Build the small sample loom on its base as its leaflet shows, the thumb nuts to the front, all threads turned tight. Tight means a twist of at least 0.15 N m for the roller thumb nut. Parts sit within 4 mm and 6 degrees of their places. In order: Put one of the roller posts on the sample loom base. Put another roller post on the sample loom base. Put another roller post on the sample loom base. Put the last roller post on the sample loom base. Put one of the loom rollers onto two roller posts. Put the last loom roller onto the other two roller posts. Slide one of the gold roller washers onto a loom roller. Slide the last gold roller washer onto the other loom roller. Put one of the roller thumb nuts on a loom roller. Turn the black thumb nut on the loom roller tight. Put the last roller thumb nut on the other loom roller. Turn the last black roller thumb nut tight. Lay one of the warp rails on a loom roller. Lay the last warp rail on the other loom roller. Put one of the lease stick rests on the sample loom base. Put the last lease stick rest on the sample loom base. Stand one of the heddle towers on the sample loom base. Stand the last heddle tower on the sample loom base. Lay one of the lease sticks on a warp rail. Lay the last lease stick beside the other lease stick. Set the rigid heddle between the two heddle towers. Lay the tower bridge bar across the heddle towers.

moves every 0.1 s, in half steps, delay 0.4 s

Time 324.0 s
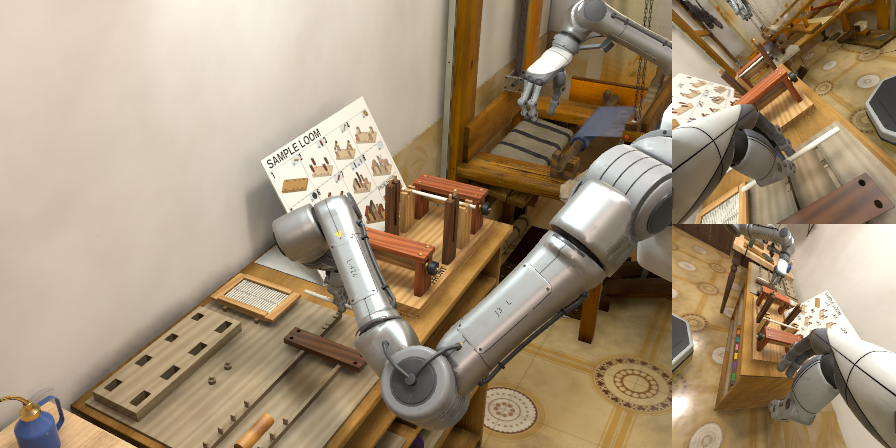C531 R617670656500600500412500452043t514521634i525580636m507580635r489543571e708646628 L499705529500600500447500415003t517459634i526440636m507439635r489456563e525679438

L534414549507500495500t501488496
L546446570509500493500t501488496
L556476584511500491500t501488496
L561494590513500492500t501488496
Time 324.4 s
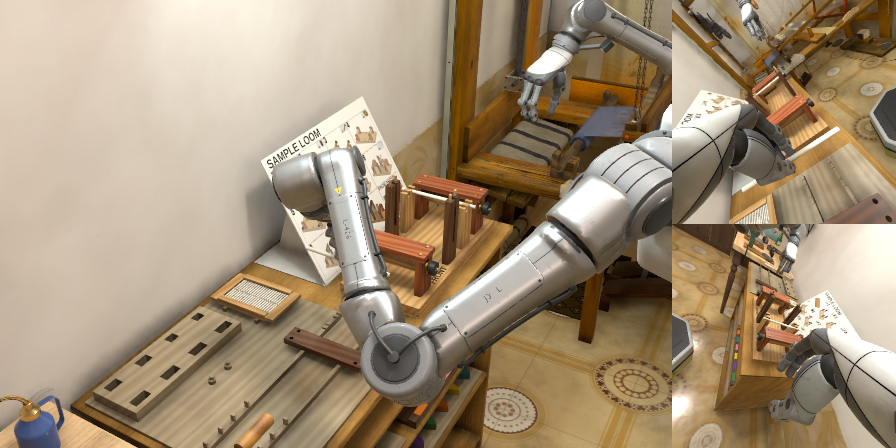C531 R617670656500600500412500452043t514521634i525580636m507580635r489543571e708646628 L501682533501600502447503415003t517459635i526440636m507439635r489454560e518671442

L561498592513500492500t501488496e511532576
L561498592513500492500t501488496e516534579
L563500592515498494500t501488496e519532577
L563500592515498494500t501489496e523530575
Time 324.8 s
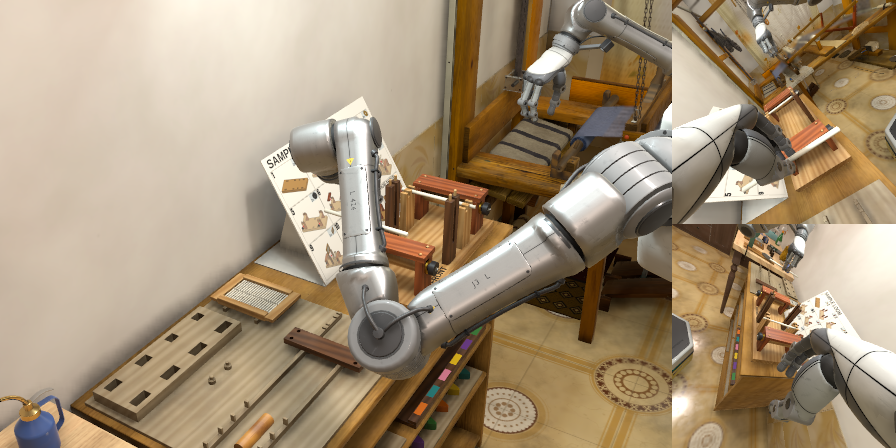C531 R617670656500600500412500452043t514521634i525580636m507580635r489543571e708646628 L512675550506599509447511416003t517459635i526440636m507439635r489453560e515672455

L561500592515500494500t501489496e525528576
L561500592515500492500t501488496e529526576
L561502592515500492500t501488496e533526577
L561500592515498494500t500488496e535522575
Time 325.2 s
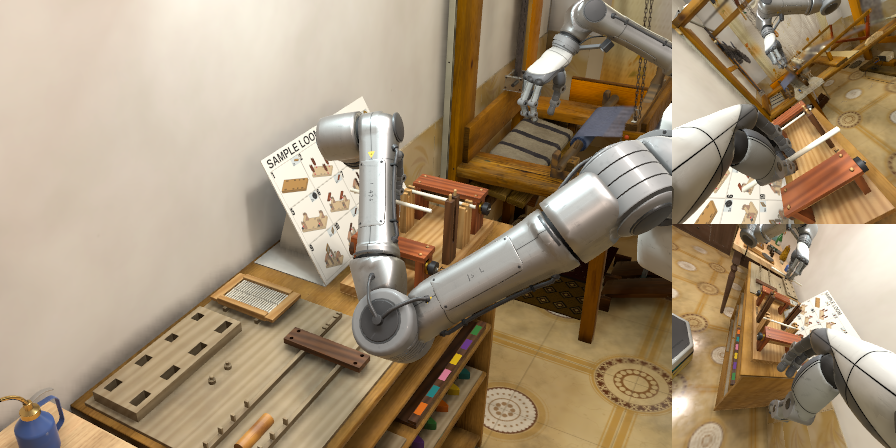C531 R617670656500600500412500452043t514521634i525580636m507580635r489543571e708646628 L525675570511598518449521417003t517459635i526440636m507439635r489453560e519678471

L561504590513498494500t500488496e539522571
L556518584513498494500t500488496
L549538573513500496500t500488496
L536560551510500497500t500488496
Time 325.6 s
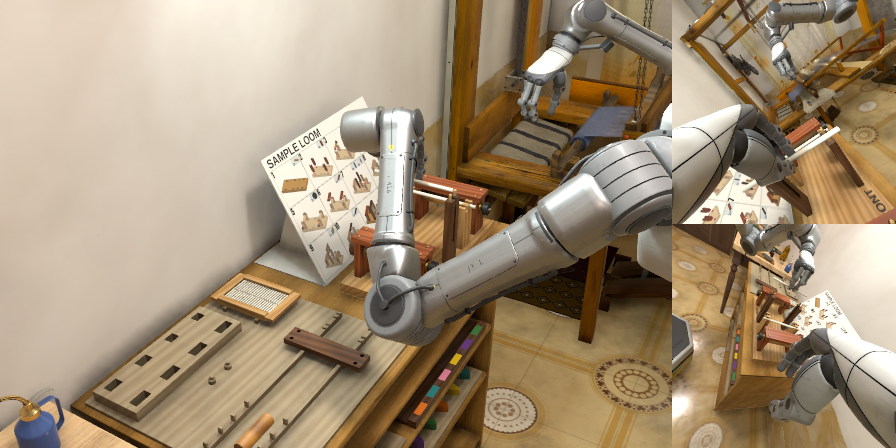C531 R617670656500600500412500452043t514521634i525580636m507580635r489543571e708646628 L538675590517595526450531419003t517459634i526440636m507439635r489453560e525683486

L520576531506498497500t500488496
L508576513504498499500t500488496
L504564500t500489496
L500538496t500489496
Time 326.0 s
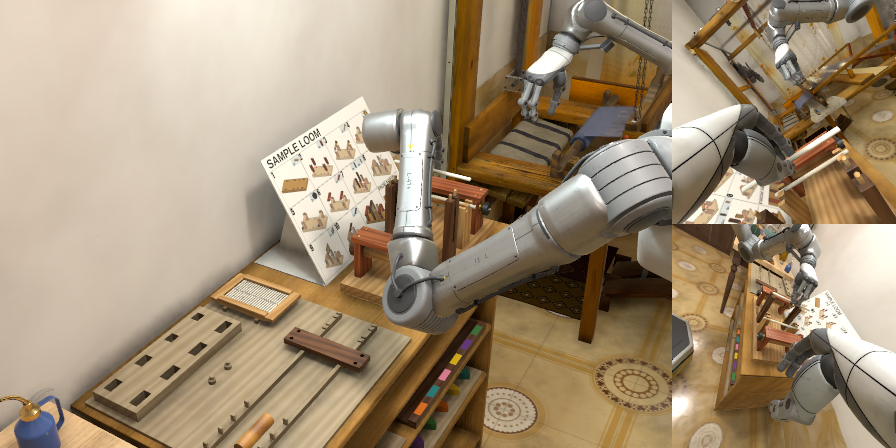C531 R617670656500600500412500452043t514521634i525580636m507580635r489543571e708646628 L548682606521592533451539422003t517459634i526440636m507439635r489453560e533688496

Lt500489496
Lt500488497
Lt500488497
Lt500488496
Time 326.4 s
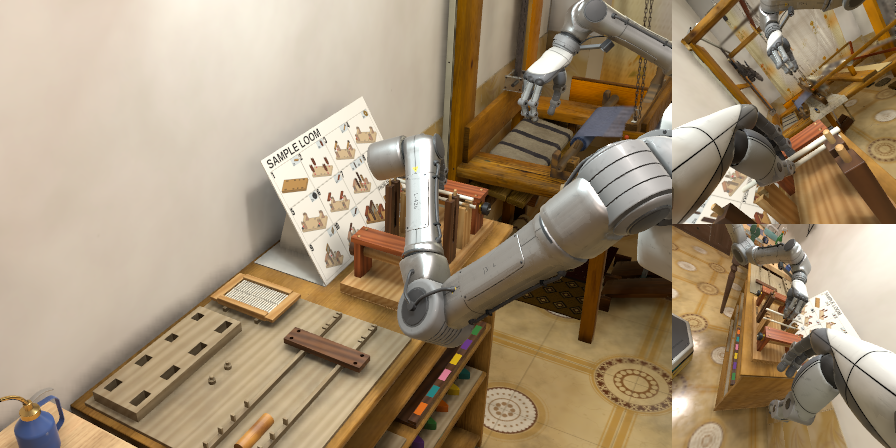C531 R617670656500600500412500452043t514521634i525580636m507580635r489543571e708646628 L549695608521591534452540422003t517459634i526440636m507439635r489453560e538693494

Lt500488496
L498500498t500488496
Lt500488496
L499498496t500488496
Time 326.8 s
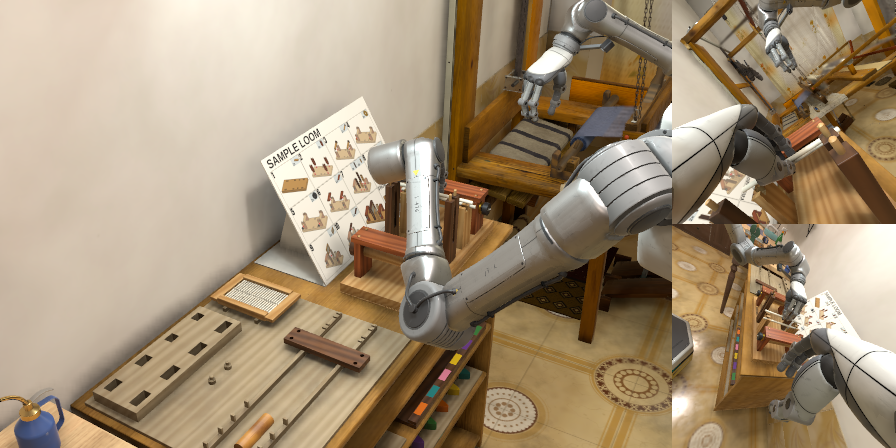C531 R617670656500600500412500452043t514521634i525580636m507580635r489543571e708646628 L549695608521591534452540422003t517459635i526440636m507439635r489453560e538693493

Lt500488496
Lt500488496
Lt500488496
L500502498t500488496
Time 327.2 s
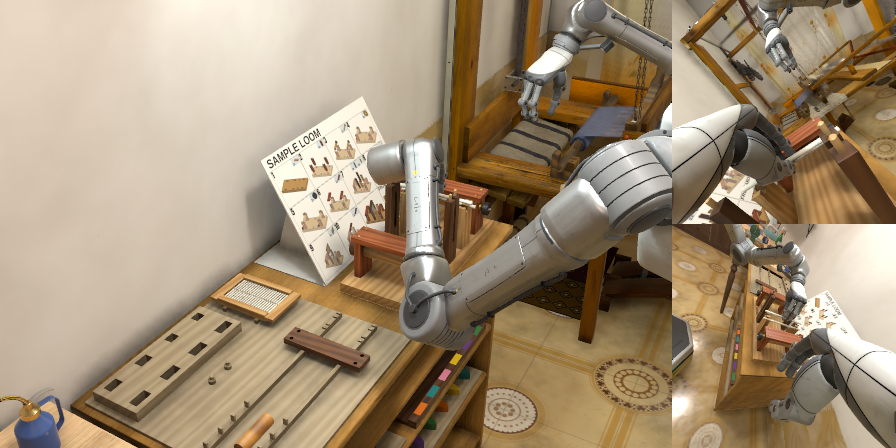C531 R617670656500600500412500452043t514521634i525580636m507580635r489543571e708646628 L549695608521591534452540422003t517459635i526440636m507439635r489453560e538693493

L500506498500498500500t500488496
L500508498t500488496
L500508498t500489496
L500508498t500489496
L500508498t500488496
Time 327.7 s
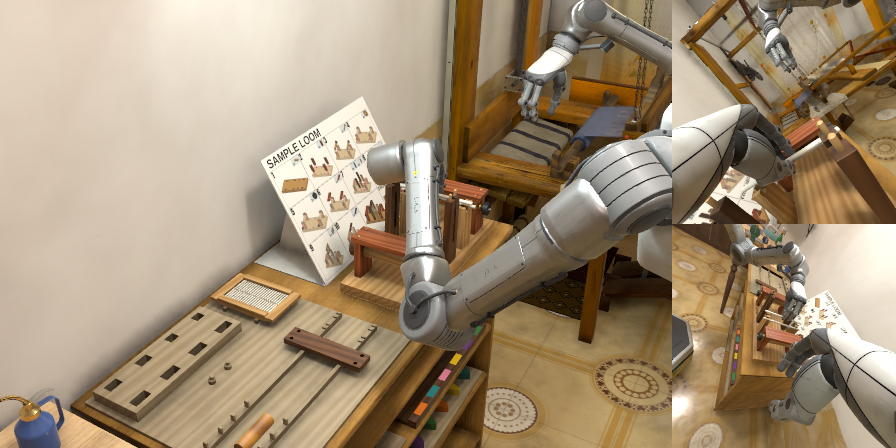C531 R617670656500600500412500452043t514521634i525580636m507580635r489543571e708646628 L549696608521592534453540422003t517459635i526440636m507439635r489453560e538693493

L500510498t500488496
L500512498t500488496
L500510498t500488496
Lt500488496
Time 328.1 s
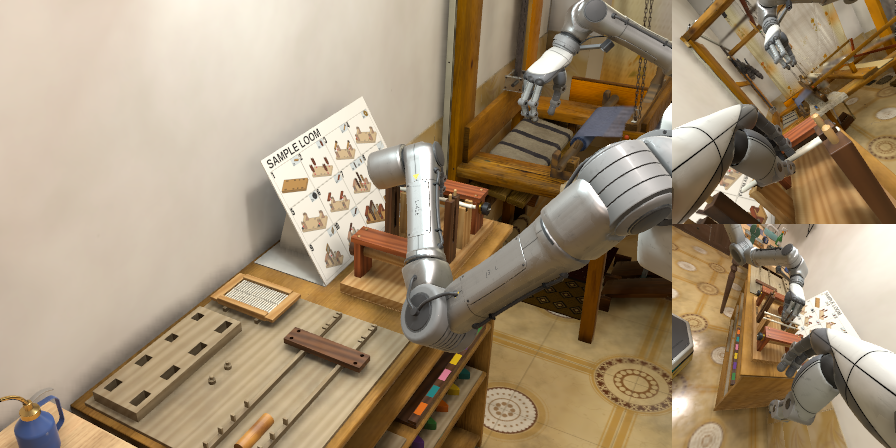C531 R617670656500600500412500452043t514521634i525580636m507580635r489543571e708646628 L549698608521592534453540422003t517459634i526440636m507439635r489453560e539694493

Lt500488496
Lt500488496
Lt500489496
Lt500494498i499504499m500502499
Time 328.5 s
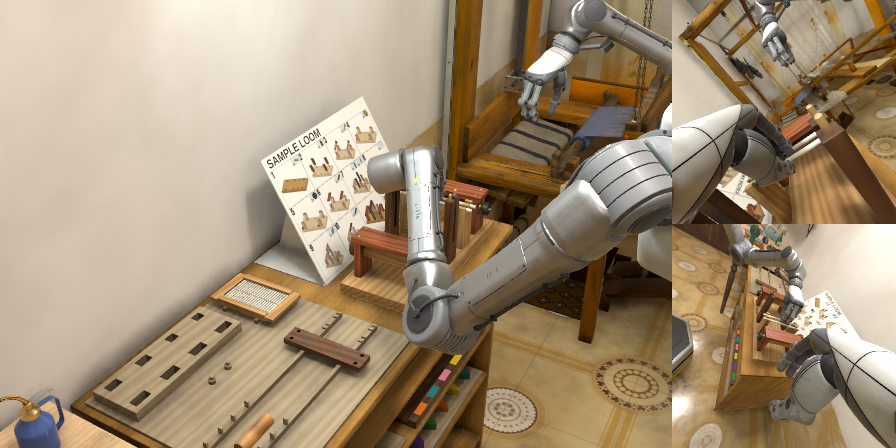C531 R617670656500600500412500452043t514521634i525580636m507580635r489543571e708646628 L549700608521592535453540422003t517459634i526440636m507439635r489453560e539695492

L500498496502500500500t500500501i500501500m500501500
Lt500501500i500499500m500499500e508506503
hold
L502486498t500500499i500499500m500498500
L500460498t500501500i500498500m500498500
L500432498t500503500i500496500m500496500
